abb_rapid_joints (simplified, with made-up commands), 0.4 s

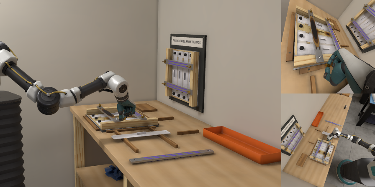R joints 27 47 81 67 -80 -37, 513 -474 55, 0 1 -100, 85 52 0, 2, tips 17 34 106, 18 58 108, 7 44 66, -10 42 59, -22 41 54. Torso joints 356. Base. Camera -554 -1847 509, 64 75 -18, 76 -65 1
MoveAbsJ [27.4,47.1,80.6,67.1,-79.6,-36.8], v10, fine, tool0;
g_MoveTo 2.2;
Set_thumb [17.2,33.6,106.2];
Set_index [18.3,58.0,107.8];
Set_middle [6.7,43.8,65.8];
Set_ring [-10.5,42.2,59.0];
Set_little [-21.9,40.9,53.6];
Set_torso [355.6];
Set_base [0.0,0.0,0.0];

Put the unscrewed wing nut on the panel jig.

MoveAbsJ [25.5,45.5,73.5,57.1,-67.8,-25.5], v200, fine, tool0;
g_MoveTo 0.0;
Set_thumb [18.4,37.7,104.0];
Set_index [19.3,52.9,104.8];
Set_middle [6.7,44.8,63.8];
Set_ring [-10.4,43.2,56.9];
Set_little [-20.9,41.9,51.6];
Set_base [0.1,-0.2,0.0];
